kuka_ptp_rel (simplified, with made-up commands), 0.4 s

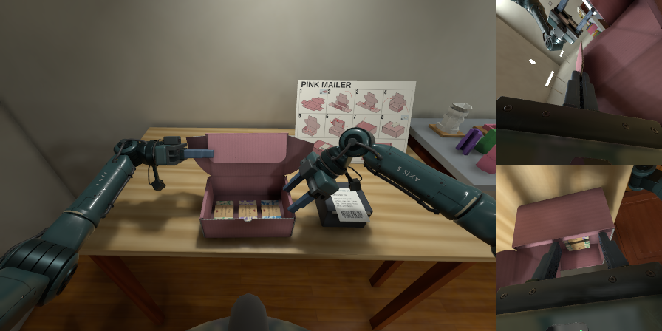R joints 57 40 -59 90 -87 75 -54, 494 -111 102, -3 58 -81, -100 -5 0, 60. L joints 45 22 -25 57 -58 83 -54, 569 103 190, 0 -100 0, 86 0 -50, 2. Torso joints 395. Base. Head 0 40. Camera 114 0 533, 76 0 -64, 0 -100 0

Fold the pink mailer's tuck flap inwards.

R: GRIP(59.7)
L: PTP_REL {A1 -0.01, A2 0.04, A3 -0.02, A4 0.06, A5 -0.16, A6 -0.06, A7 -0.70}
L: GRIP(22.1)
